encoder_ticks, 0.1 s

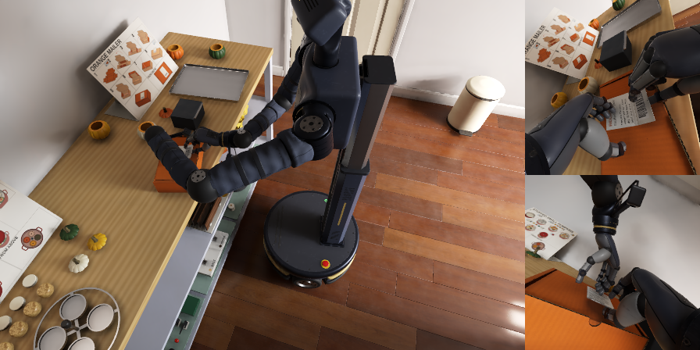R joints 20 8 -63 101 -57 -67 80, 536 47 947, 74 8 -66, 67 -7 74, 8, tips 16 29 125, 15 62 125, 7 43 72, -10 41 64, -22 39 57. L joints 79 32 -92 78 92 -51 -23, 604 91 943, -1 11 -99, -41 90 11, 57, tips 15 -12 124, 22 -85 126, 4 -82 126, -12 -83 122, -28 -85 109. Torso joints 756. Base. Camera 110 867 1951, 10 -58 -81, -99 -12 -3
2278,2143,1330,3198,1402,1290,2963,8,16,29,125,15,62,125,7,43,72,-10,41,64,-22,39,57,2950,2408,1001,2939,3098,1468,1788,57,15,-12,124,22,-85,126,4,-82,126,-12,-83,122,-28,-85,109,756,0,0,2048

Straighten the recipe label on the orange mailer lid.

2269,2150,1328,3225,1405,1280,2948,9,15,29,124,15,62,125,6,43,73,-10,41,65,-21,39,59,2947,2400,989,2928,3089,1462,1791,58,15,-11,125,20,-87,126,4,-82,125,-12,-83,122,-28,-85,109,755,0,0,2048
